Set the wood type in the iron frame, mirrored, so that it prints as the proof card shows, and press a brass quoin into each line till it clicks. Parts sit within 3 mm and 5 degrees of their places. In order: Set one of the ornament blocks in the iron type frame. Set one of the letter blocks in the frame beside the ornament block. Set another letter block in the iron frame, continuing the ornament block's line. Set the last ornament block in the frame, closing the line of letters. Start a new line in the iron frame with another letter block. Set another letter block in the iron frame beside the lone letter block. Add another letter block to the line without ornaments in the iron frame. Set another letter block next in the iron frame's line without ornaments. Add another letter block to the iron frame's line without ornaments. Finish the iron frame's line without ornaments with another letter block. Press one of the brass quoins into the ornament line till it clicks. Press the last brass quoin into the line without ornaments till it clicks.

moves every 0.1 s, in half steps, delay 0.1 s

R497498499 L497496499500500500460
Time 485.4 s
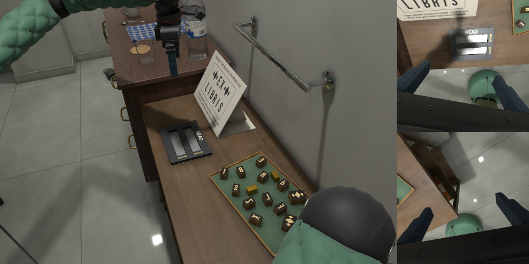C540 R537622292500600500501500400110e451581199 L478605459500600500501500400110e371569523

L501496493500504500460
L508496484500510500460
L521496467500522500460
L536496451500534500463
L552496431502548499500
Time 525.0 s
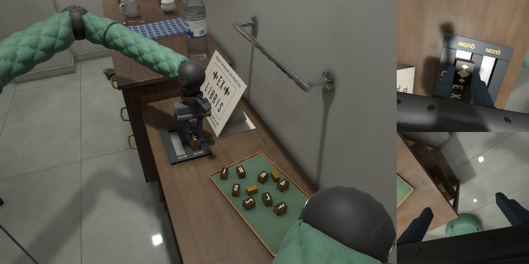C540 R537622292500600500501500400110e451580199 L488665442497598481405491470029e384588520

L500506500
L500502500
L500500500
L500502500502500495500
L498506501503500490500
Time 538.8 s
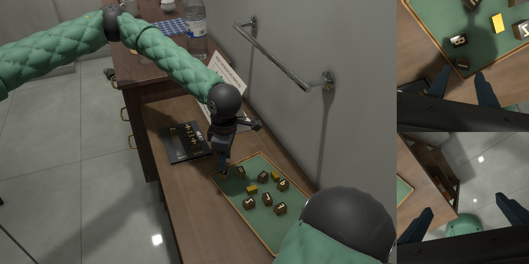C540 R537623292500600500501500400110e451580199 L512660407499600500471500404043e424582496

L497504499500500500500
hold
hold
hold
L499504498
L499514498
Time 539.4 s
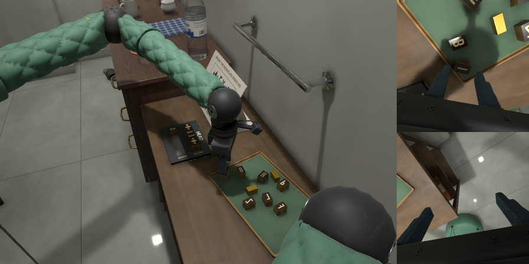C540 R537622292500600500501500400110e451580199 L512662407500600500471500404043e424583496

L497522499
L497522499
L497520499e514512488
L499516498e514508488
L499510498
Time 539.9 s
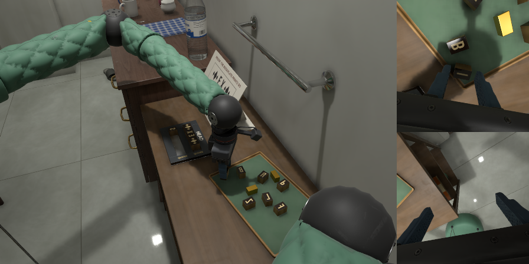C540 R537622292500600500501500400110e451579199 L512668407500600500471500404043e425585495

L497504499500500500472
L497498499
hold
hold
hold
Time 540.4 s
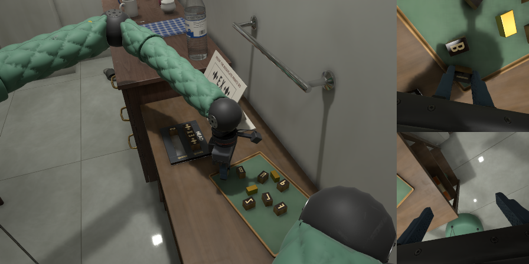C540 R537622292500600500501500400110e451579199 L512670407500600500471500404029e425585495

hold
L497484499
L496468502
L489448509499506498500
L478434520500516500500
L462442539501528502500
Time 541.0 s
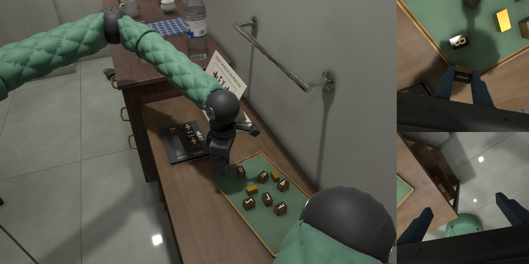C540 R537623292500600500501500400110e451579199 L510662408500600500468500405029e423584497

L446464557500540504500e451488538
L432482576498550505500
L421492587498558505500
L414496591497562503500
L414498591497562503500e403512553
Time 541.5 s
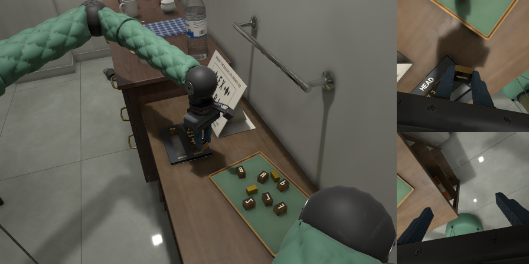C540 R537622292500600500501500400110e451580199 L494656427497600499430497428029e405581510

L416498591497558503500e407506542
L419498587498552505500
L431500574498538505500
L446502557498526505500
L463518537497514503500
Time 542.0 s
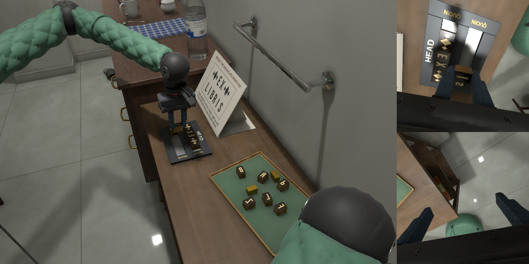C540 R537622292500600500501500400110e451580199 L473656450493600498406493466029e377584523

L480528519
L492528506500502500500
L498518501
L497508499502500499500
hold
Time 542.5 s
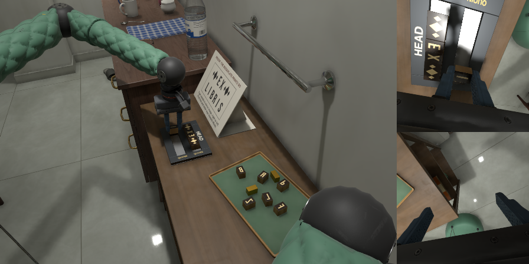C540 R537623292500600500501500400110e451580199 L470663454492600497405491471029e370586525

hold
hold
L499502498
L501508497499500503500
L499512498
L500512500500500500500
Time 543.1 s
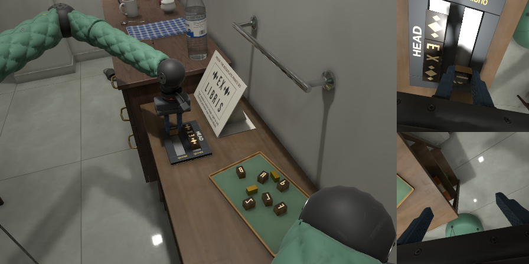C540 R537622292500600500501500400110e451580199 L470664454491600497405491470029e371587524

L498508501
L498504501
L500502500
L503502501
L501504502502500495500
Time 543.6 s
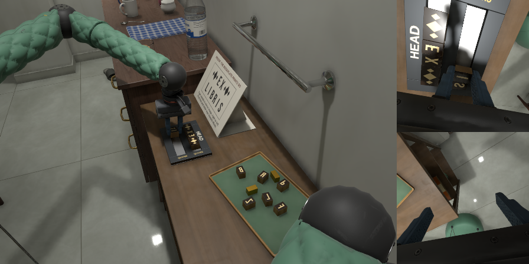C540 R537622292500600500501500400110e451580199 L470667454491600497405491470029e371587524

L498506501503500490500
L496506502504500488500
L496506502504500488500
L497504503
L496500502501500497500
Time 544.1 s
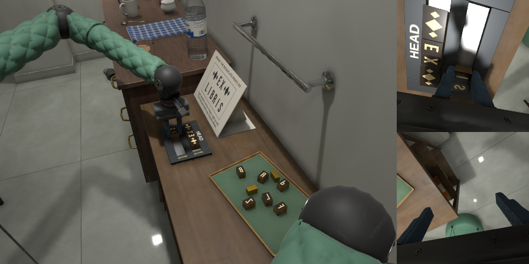C540 R537622292500600500501500400110e451580199 L470669455498600499405498470029e368588525

hold
hold
L499498498500500500510
L499498498500500500509
hold
L497498499
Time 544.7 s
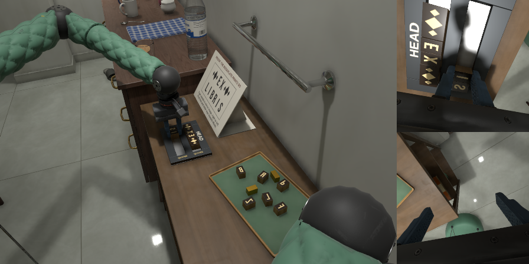C540 R537622292500600500501500400110e451580199 L470670455500600500405500470035e367588525

L497494499
L499482498e514492498
L504466494e516488496
L517448484500496500500e529486492
L532440472499492498500
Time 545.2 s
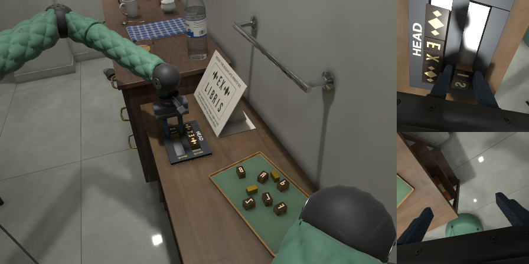C540 R537622292500600500501500400110e451579199 L470667455500600500405500470038e368587525

L557450455497486499500
L575474441496482500500
L591488428497478499500e620486455
L598494423497476497500
L600494422496476495500
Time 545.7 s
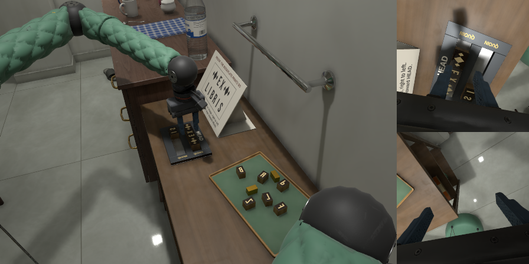C540 R537623292500600500501500400110e451580199 L487658442500600497410499457038e387583519

L601496420494476496500
L603496419496476495500e615498431
L602496421497476497500
L604496421496476495500
L600498422496478495500
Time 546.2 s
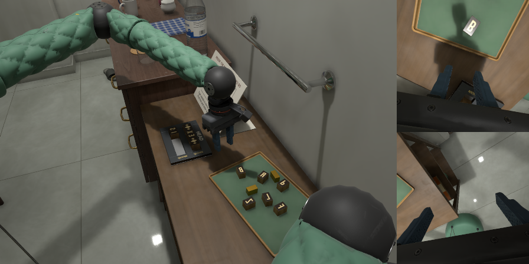C540 R537622292500600500501500400110e451579199 L515657421504600494422499438038e415582503

L587496432498482496500e590508420
L575498441499486498500e577500425
L551504460e556506442
L531512474501496497500e536518461
L515516489e522520476
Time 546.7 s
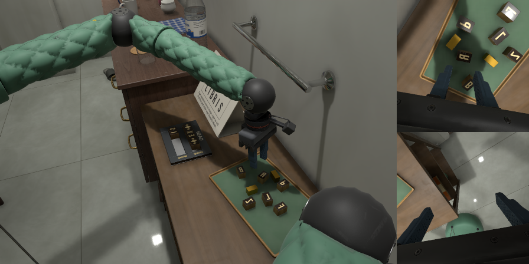C540 R537623292500600500501500400110e451579199 L537658404506600493431499427038e434582486

L503516497499500498500
L498510501
hold
hold
hold
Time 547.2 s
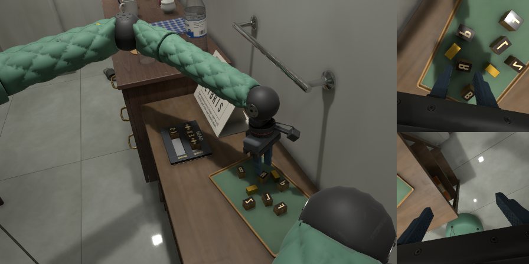C540 R537622292500600500501500400110e451579199 L539662403507599493432499427038e436584484

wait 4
L496506500507500506503
L494516500513500512500
L497522497511500511500
L497524499507500506500
L496522500
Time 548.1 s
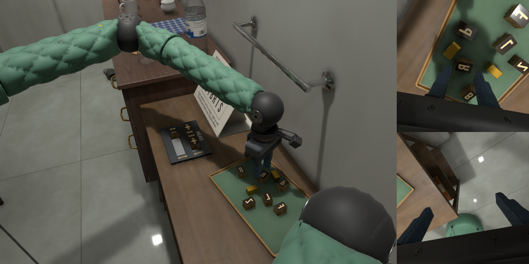C540 R537623292500600500501500400110e451579199 L539665403501600499432500427041e439585481

L496516500
L498508501500500500500
L500502500500500500474
hold
hold
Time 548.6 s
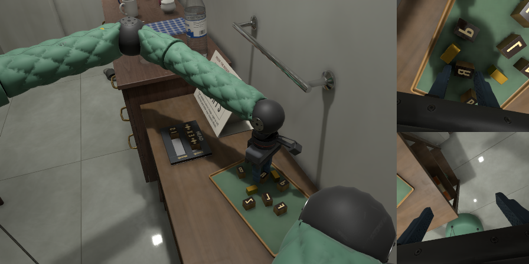C540 R537622292500600500501500400110e451579199 L538670403500600500432500427041e440587480

hold
hold
hold
L497484499
Re506508510 L496466500e507490491
L486444508500504500500e500478500
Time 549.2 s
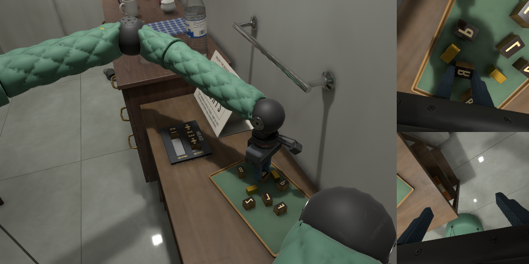C540 R537623292500600500501500400110e451579199 L538668403500600500432500427029e440586480

L471432518500508500500
L447444535499512503500
L425468548500516504500
L408484561500520504500e440502559
L397492570498526505500e426502567
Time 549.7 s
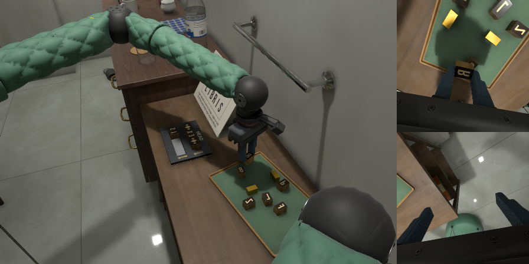C540 R537622292500600500501500400110e451579199 L526656412499600500425499434029e431581490

L390498573498526505500e416504569
L390500573498526505500e411510567
L391498573498526505500e410514561
L391496573498526505500e408512555
L391498573498524505500e399514554
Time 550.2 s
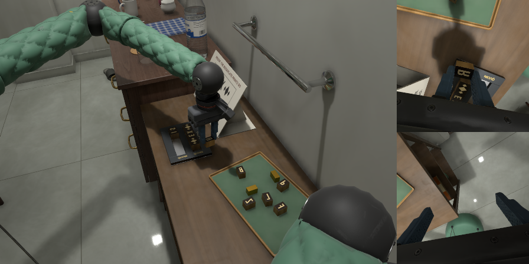C540 R537622292500600500501500400110e451579199 L497656432495600498411495455029e405581510

L396498569497522503500e403512544
L408500560498518505500e417508534
L427502547500512504500
L450514531499506503500
L470530517
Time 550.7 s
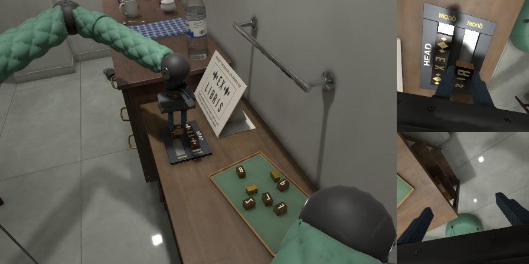C540 R537622292500600500501500400110e451580199 L473657448492600497405492470029e378584522

L487530505501502502500
L496522502
hold
hold
L497496499
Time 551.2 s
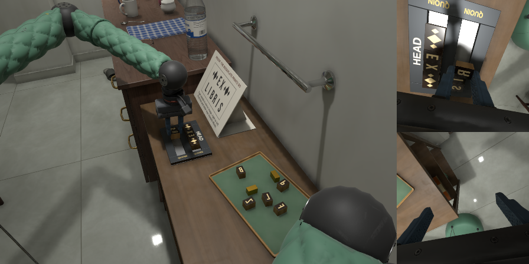C540 R537623292500600500501500400110e451580199 L471663449491600497405491471029e374586523

hold
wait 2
L499496498
L500496496
hold
hold
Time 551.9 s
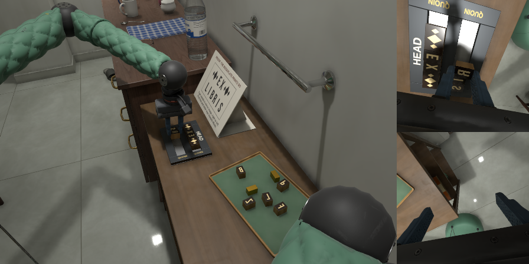C540 R537622292500600500501500400110e451580199 L471663449491600497405491471029e374586523

hold
L498502501
L498508501
L498512501
L498510501
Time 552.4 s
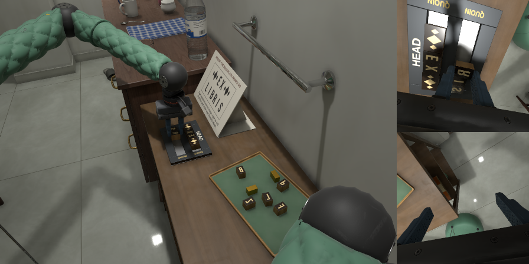C540 R537622292500600500501500400110e451580199 L471665449491600497405491471029e375586523

L497508499
L499506498
L500502500
L501502502499500498500
L501502502502500495500
